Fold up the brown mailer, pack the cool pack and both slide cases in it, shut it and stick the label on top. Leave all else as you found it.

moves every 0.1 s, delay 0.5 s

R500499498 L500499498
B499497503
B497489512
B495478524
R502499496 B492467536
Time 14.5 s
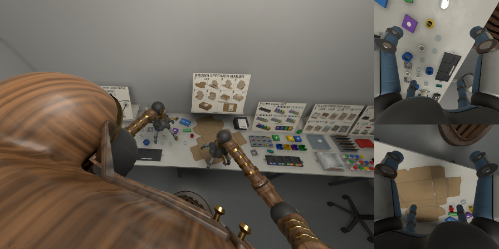C555 R550725335500600500416500554195t500390679i609500679m500609679r391500679e601661244 L453715380500600500584500446195t500610679i610500679m500390679r390500679e388651299 E533555

B490458546
B488450555
B487443562
B487439567
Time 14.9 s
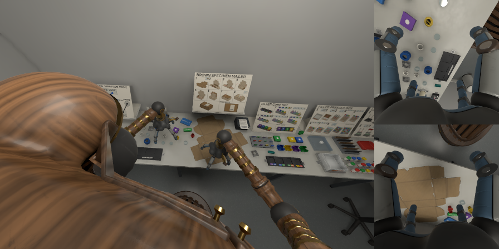C556 R550725334500600499416500554195t500390679i609500679m500609679r391500679e601661242 L453715379500600499584499446195t500610679i610500679m500390679r390500679e388651299 E533555

B487436570
B487436571
B487437569
B488440566
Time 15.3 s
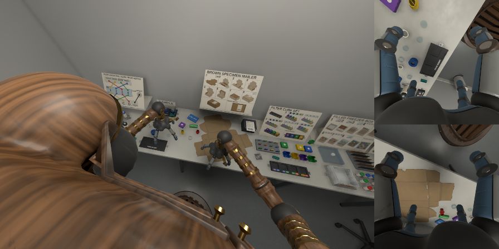C555 R550725334500600500416500554195t500390679i609500679m500609679r391500679e600661243 L454714379500600500584500446195t500610679i610500679m500390679r390500679e388651303 E533555

B488445561
B489452553
B490460544
B493470534
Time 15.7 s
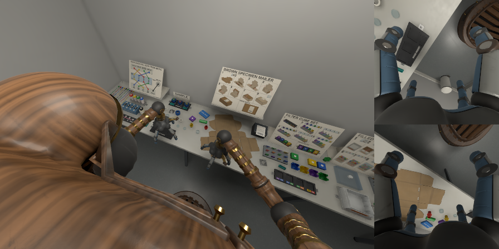C555 R550725335500600500416500554195t500390679i609500679m500609679r391500679e599661244 L453715380500600500584500446195t500610679i610500679m500390679r390500679e388651305 E533555

B495481522
B498491510
hold
hold
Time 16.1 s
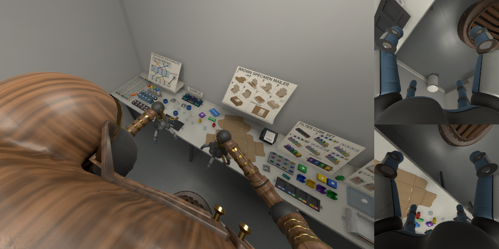C555 R549725336500600500416500554195t500390679i609500679m500609679r391500679e599661246 L453714381500600500584500446195t500610679i610500679m500390679r390500679e387651304 E533555

hold
hold
hold
hold
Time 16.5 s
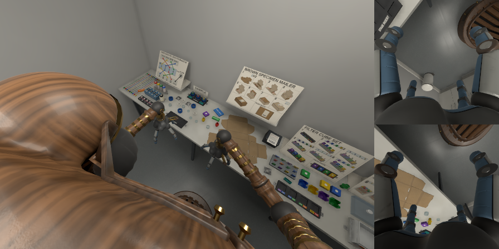C555 R549725336500600500416500554195t500390679i609500679m500609679r391500679e600661245 L452714381500600500584500446195t500610679i610500679m500390679r390500679e387651300 E533555

hold
hold
hold
E495500
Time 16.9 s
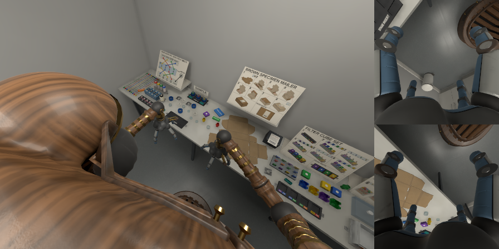C555 R550725334500600500416500554195t500390679i609500679m500609679r391500679e601661243 L453715380500600500584500446195t500610679i610500679m500390679r390500679e388651298 E533555

E474500
E442501
E410501
E388501
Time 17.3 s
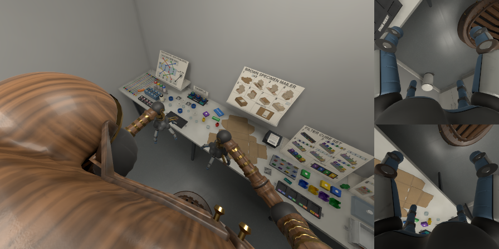C555 R550725335500600500416500554195t500390679i609500679m500609679r391500679e600661244 L453715380500600500584500446195t500610679i610500679m500390679r390500679e387651299 E533555

E382501
E395501
E425501
hold
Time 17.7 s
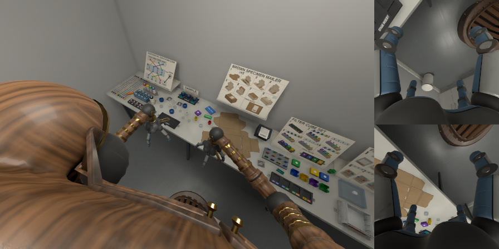C556 R535725341500600500409500542195t500390679i609500679m500609679r391500679e598661258 L432715372500600500591500458195t500610679i610500679m500390679r390500679e379651282 E525555

hold
hold
hold
hold
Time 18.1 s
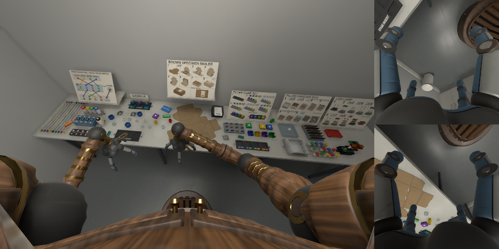C556 R480725345500600500400500495195t500390679i609500679m500609679r391500679e574661301 L375715326500600500600500505195t500610679i610500679m500390679r390500679e369650222 E498555

hold
hold
hold
hold
Re499502502 Le499503502
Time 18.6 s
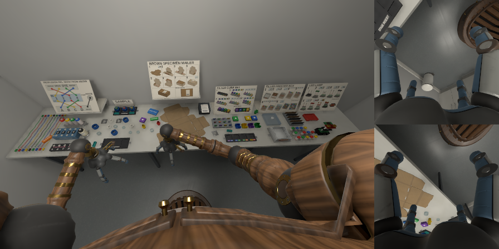C556 R469725343500600500401500486195t500390679i609500679m500609679r391500679e567661308 L367715313500600500599500514195t500610679i610500679m500390679r390500679e371650209 E492556

L502498499
Re499505503 Le498506502
R501498499e499506504 Le497507503
Re499508504 Le497508503
Re499508504 Le497508503
Re499509505 Le497510503
Re499510505 Le496511503
Re499511506 Le496512504
